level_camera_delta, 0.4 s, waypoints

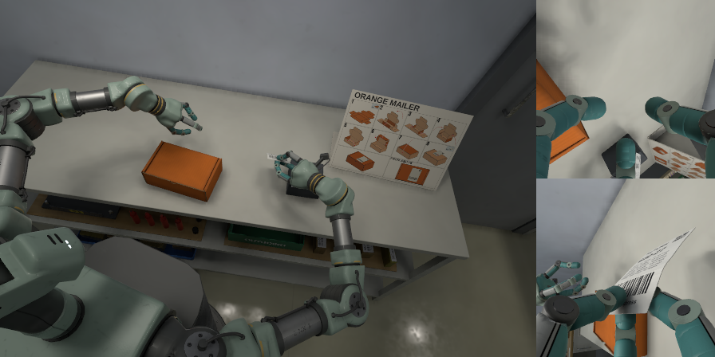R 113 793 588, -60 36 71, 3 90 -43, 0, tips 0 -8 146, 6 6 147, -6 3 146. L -185 801 725, 55 79 28, -4 -31 95, 39, tips 0 28 147, 24 -14 147, -24 -14 147. Base. Camera 1754, 8 84 54, 100 -9 0

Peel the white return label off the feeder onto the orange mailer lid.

R375486576491486500500t500504498i493493495m506497497 L500500500500500500501i500500500m500500500 B500500500
